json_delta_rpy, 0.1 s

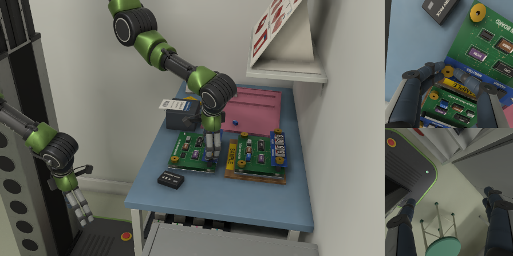R 147 -206 722, 26 -13 -96, 70 -65 28, 126, tips 0 -75 146, 12 74 147, -12 74 147. L 520 -41 873, 2 -8 -100, -34 94 -8, 15, tips 0 17 145, 12 -16 147, -12 -16 146. Base. Camera 601 -958 1503, -13 85 -51, 99 16 2

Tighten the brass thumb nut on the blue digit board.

{"left": {"position": {"x": 0.5, "y": 0.5, "z": 0.1}, "grip": 0.01, "thumb": {"thumb_x": 0.0, "thumb_y": 1.7, "thumb_z": 1.1}, "index": {"index_x": 0.0, "index_y": -1.0, "index_z": 0.7}, "middle": {"middle_x": 0.0, "middle_y": -1.3, "middle_z": 0.8}}}
